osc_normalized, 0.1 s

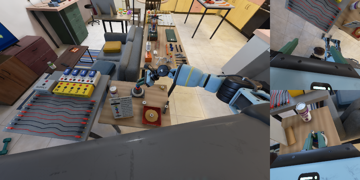R 580 -104 138, 21 71 -68, 96 -29 0, 18. L 309 430 510, 0 0 -100, 0 -100 0, 110. Base. Head -9 55. Camera 170 -12 653, 56 -9 -82, -16 -99 0

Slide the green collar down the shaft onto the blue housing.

[0.000, 0.000, 0.000, 0.000, 0.000, 0.000, 0.30, 0.000, 0.000, 0.000, 0.000, 0.000, 0.000, -1.00, 0.000, 0.000, 0.000, 0.000, 0.000]
